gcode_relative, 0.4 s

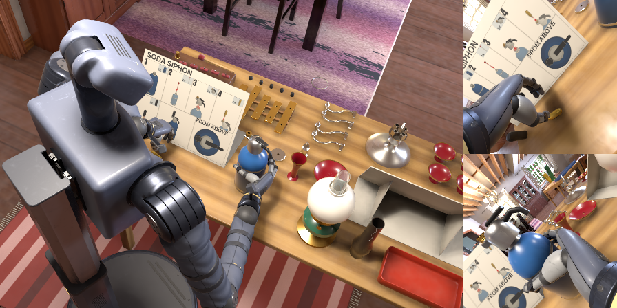R 517 -53 141, 35 93 -15, 93 -35 -2, 96, tips 15 -15 121, 21 109 122, 4 109 124, -13 110 120, -28 107 101. L 341 231 91, 1 13 -99, -99 -15 -3, 39, tips 15 -20 124, 24 -74 126, 6 -74 126, -10 -40 66, -22 -39 60. Base. Camera -195 -606 1392, 43 40 -81, 75 -65 8

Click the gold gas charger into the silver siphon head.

T1 G91 G1 X0.0 Y0.0 Z0.0 A0.0 B0.0 C0.0 S95.8
T1 M100 (little) -0.5 1.9 -0.1
T2 G91 G1 X-12.9 Y14.9 Z-34.9 A0.4 B-0.1 C1.7 S40.0
